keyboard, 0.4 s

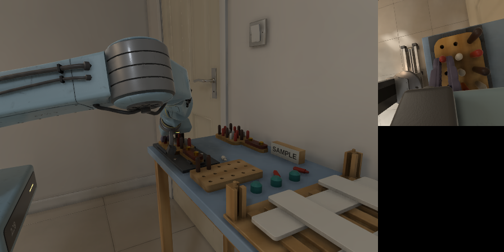R -96 234 819, -29 71 64, 91 0 42, 10. Base. Camera 278, -1 23 97, 100 4 0

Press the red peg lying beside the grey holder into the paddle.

> d1 r5 i1 z15
